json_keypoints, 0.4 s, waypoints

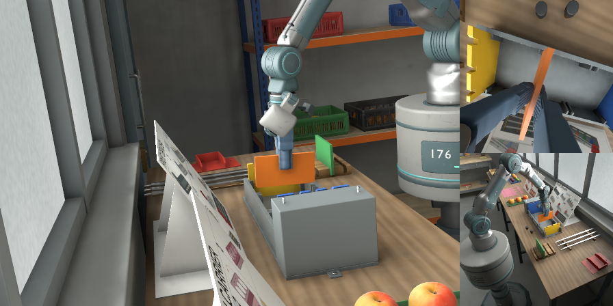R 515 -332 968, 3 -5 -100, 81 59 0, 7. Base. Camera 1727 211 1343, -84 -48 -24, -47 88 -11
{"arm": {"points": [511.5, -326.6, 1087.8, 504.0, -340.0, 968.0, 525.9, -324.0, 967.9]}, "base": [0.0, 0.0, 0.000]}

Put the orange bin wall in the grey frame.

{"arm": {"points": [507.2, -324.7, 1080.3, 503.6, -337.7, 960.7, 520.1, -325.6, 960.6]}, "base": [0.1, 0.0, 0.000]}
